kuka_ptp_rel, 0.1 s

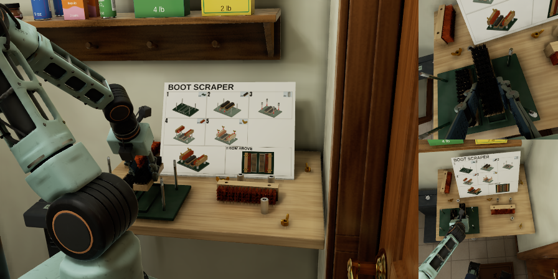R joints -101 35 -76 131 -98 -27 -57, 443 264 913, 48 20 -85, 36 -93 -2, 39. Torso joints 292. Base. Camera -380 -496 1414, 78 52 -35, 54 -84 -5

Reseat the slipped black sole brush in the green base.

PTP_REL {A1 0.41, A2 -0.01, A3 1.36, A4 1.20, A5 4.01, A6 0.74, A7 -3.64}
GRIP(27.8)
